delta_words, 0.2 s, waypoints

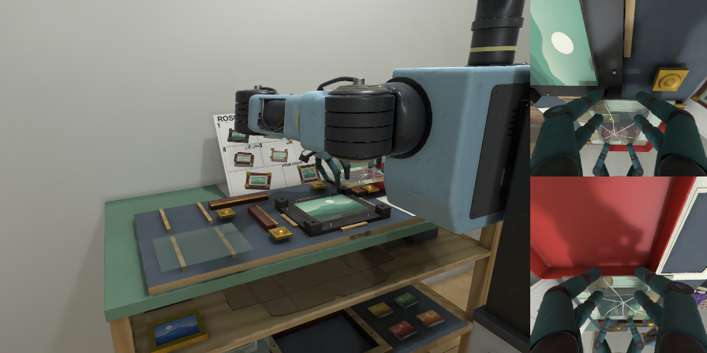R 381 327 1077, -37 91 -17, 41 -1 -91, 44, tips 19 -30 131, 19 30 131, -19 30 131, -19 -30 131. L 215 328 1003, 37 92 15, -40 2 91, 44, tips 18 30 130, 19 -30 132, -19 -30 131, -19 30 131. Base. Camera 416, -1 31 95, 100 2 0

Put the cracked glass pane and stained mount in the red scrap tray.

R right 31 up 1 away 42 tipaway 0 open 2t499500500i500501500m500500500r500500500 L right 39 up 2 away 45 tipaway 1 open 2t499501500i500500500m500499500r500500500 B500500500
